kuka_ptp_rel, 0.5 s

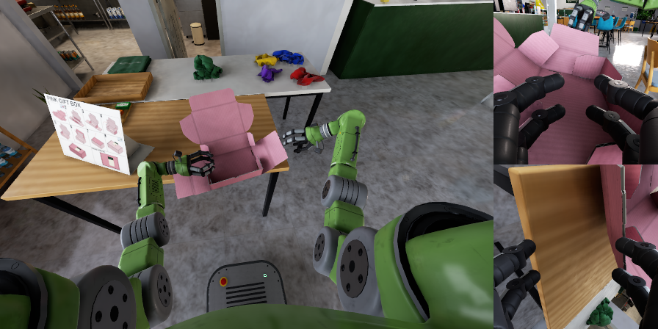R joints 29 20 52 31 95 -129 -60, 620 -285 901, 28 68 -68, -9 72 69, 80, tips 18 -48 147, 18 48 146, -18 48 147, -18 -48 146. L joints 18 9 46 27 128 -124 34, 570 93 886, 12 -99 -7, -99 -12 1, 29, tips 19 26 146, 18 -20 146, -18 -19 146, -18 19 146. Torso joints 635. Base. Camera 106 -10 1473, 59 -7 -80, -12 -99 0

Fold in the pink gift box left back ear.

R: PTP_REL {A1 0.03, A2 -0.18, A3 0.18, A4 0.09, A5 0.08, A6 -0.08, A7 0.08}
R: GRIP(80.6)
L: PTP_REL {A1 1.68, A2 -3.22, A3 6.27, A4 3.68, A5 -2.08, A6 -0.92, A7 4.50}
L: GRIP(73.9)
L: SET_thumb({thumb_x 0.0, thumb_y 19.3, thumb_z 0.7})
L: SET_index({index_x 0.0, index_y -23.6, index_z 0.2})
L: SET_middle({middle_x 0.0, middle_y -24.2, middle_z 0.1})
L: SET_ring({ring_x 0.0, ring_y 29.2, ring_z 0.2})
